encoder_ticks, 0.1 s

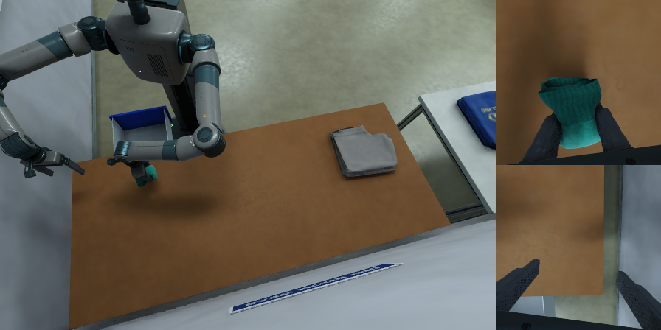R joints 96 44 -99 96 -87 85 -143, 637 -276 983, 0 0 -100, 24 -97 0, 124. L joints 90 22 -103 105 86 -78 24, 558 46 903, 0 1 -100, -86 -51 -1, 43. Torso joints 730. Base. Camera 887 553 2034, -39 -4 -92, -18 98 4
3136,2554,925,3143,1063,3013,423,124,3073,2296,878,3237,3030,1163,2316,43,730,0,0,2048

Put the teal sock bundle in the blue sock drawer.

3136,2553,925,3141,1064,3012,421,124,3073,2295,878,3235,3030,1163,2314,43,730,-5,-4,2049
